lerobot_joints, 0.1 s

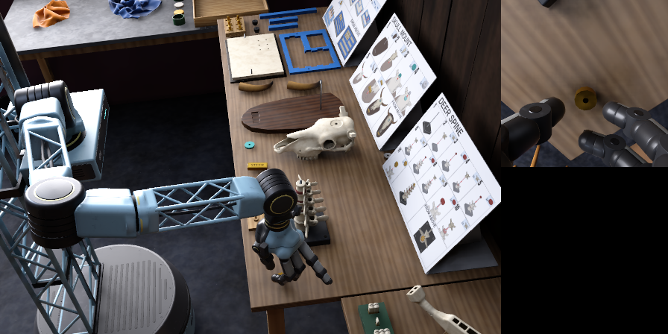R joints 81 81 79 94 98 -79 -124, 631 -435 899, 0 -1 -100, 72 -70 0, 37, tips 0 -32 176, 30 122 159, 0 28 178, -30 5 168. Torso joints 553. Base. Camera 535 -1292 2041, 4 74 -67, 99 -12 -8
{"j1.pos": 81.1, "j2.pos": 81.5, "j3.pos": 79.3, "j4.pos": 94.2, "j5.pos": 97.6, "j6.pos": -79.1, "j7.pos": -124.3, "grip.pos": 24, "thumb_x.pos": 0.0, "thumb_y.pos": -31.7, "thumb_z.pos": 175.7, "index_x.pos": 30.3, "index_y.pos": 122.0, "index_z.pos": 159.5, "middle_x.pos": 0.0, "middle_y.pos": 28.5, "middle_z.pos": 177.7, "ring_x.pos": -30.3, "ring_y.pos": 5.5, "ring_z.pos": 168.1, "t1.pos": 553.1, "forward.pos": 0.0, "left.pos": 0.0, "turn_left.pos": 0.0}

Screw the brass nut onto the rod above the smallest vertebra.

{"j1.pos": 81.0, "j2.pos": 82.3, "j3.pos": 78.3, "j4.pos": 93.9, "j5.pos": 96.6, "j6.pos": -78.0, "j7.pos": -124.4, "grip.pos": 25, "thumb_x.pos": 0.0, "thumb_y.pos": -31.9, "thumb_z.pos": 175.8, "index_x.pos": 30.3, "index_y.pos": 125.2, "index_z.pos": 156.4, "middle_x.pos": 0.0, "middle_y.pos": 29.5, "middle_z.pos": 178.1, "ring_x.pos": -30.3, "ring_y.pos": 123.3, "ring_z.pos": 158.3, "t1.pos": 553.2, "forward.pos": 0.1, "left.pos": 0.0, "turn_left.pos": 0.0}
